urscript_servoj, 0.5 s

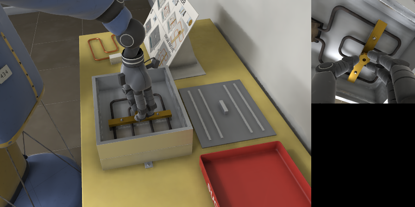R joints 150 25 -142 122 -48 35 -135, 638 -165 924, 0 0 -100, 64 -77 0, 17, tips 0 -21 176, 15 19 177, -15 19 177. Torso joints 443. Camera 795 -886 1580, -11 75 -65, 99 10 -5
servoj([2.6111, 0.4385, -2.4727, 2.1212, -0.8341, 0.6118, -2.3519])
rq_move(226)
set_thumb([0.000, -0.021, 0.176])
set_index([0.015, 0.019, 0.177])
set_middle([-0.015, 0.019, 0.177])
set_torso([0.443])

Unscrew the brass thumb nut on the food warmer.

servoj([2.5523, 0.5015, -2.3671, 2.1172, -0.9580, 0.5914, -2.8509])
rq_move(214)
set_thumb([0.000, -0.025, 0.176])
set_index([0.015, 0.023, 0.178])
set_middle([-0.015, 0.023, 0.177])
